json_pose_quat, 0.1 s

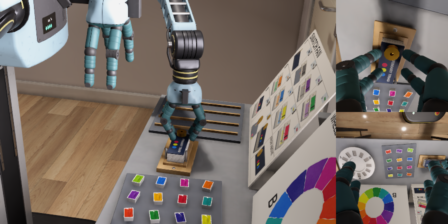R 366 -348 320, 0 0 -100, 0 100 0, 112, tips 19 -66 131, 19 66 131, -19 66 131, -19 -66 131. L 471 -92 63, 1 -8 -100, 99 16 0, 32, tips 18 24 131, 19 -24 131, -19 -23 131, -19 24 131. Base. Camera 579 -1092 611, -13 89 -44, 99 16 3
{"right": {"position": [0.366, -0.348, 0.320], "rotation": [0.001, 0.000, -1.000, -0.001], "gripper": 0.112, "thumb": [0.019, -0.066, 0.131], "index": [0.019, 0.066, 0.131], "middle": [-0.019, 0.066, 0.131], "ring": [-0.019, -0.066, 0.131]}, "left": {"position": [0.471, -0.092, 0.063], "rotation": [0.031, 0.647, 0.761, -0.028], "gripper": 0.032, "thumb": [0.018, 0.024, 0.131], "index": [0.019, -0.024, 0.131], "middle": [-0.019, -0.023, 0.131], "ring": [-0.019, 0.024, 0.131]}, "base": [0.000, 0.000, 0.000]}

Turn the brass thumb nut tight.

{"left": {"position": [0.481, -0.088, 0.062], "rotation": [0.037, 0.368, 0.929, -0.017], "thumb": [0.018, 0.023, 0.131], "index": [0.019, -0.025, 0.131], "middle": [-0.019, -0.024, 0.131]}}
